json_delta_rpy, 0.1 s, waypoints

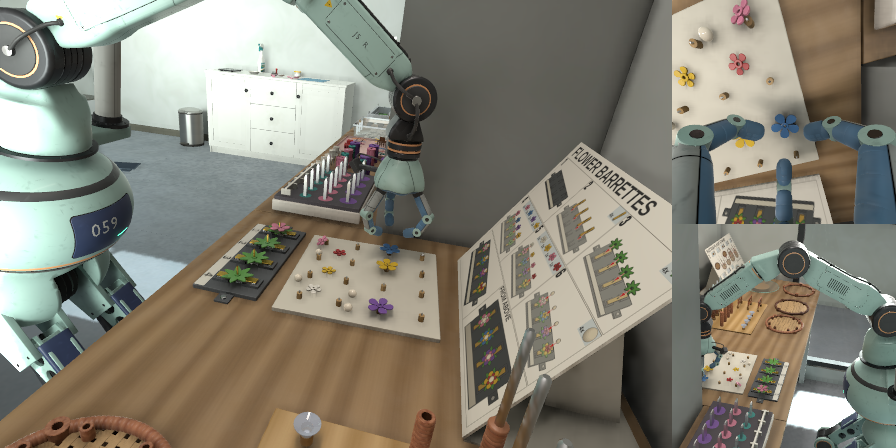R 579 133 58, 0 0 -100, 70 71 0, 47, tips 0 -32 133, 27 16 133, -27 16 133. Base. Camera 626 -591 383, -19 89 -41, 97 25 8

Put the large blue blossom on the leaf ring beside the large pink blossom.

{"arm": {"position": {"x": 7.6, "y": 0.3, "z": -7.2}, "rotation": {"roll": 0.0, "pitch": -0.6, "yaw": 0.1}, "thumb": {"thumb_x": 0.0, "thumb_y": -0.1, "thumb_z": 0.0}, "index": {"index_x": -0.1, "index_y": -0.2, "index_z": -0.1}, "middle": {"middle_x": 0.1, "middle_y": -0.2, "middle_z": -0.1}}, "base": {"forward": -0.2, "left": 0.2, "turn_left": 0.0}}
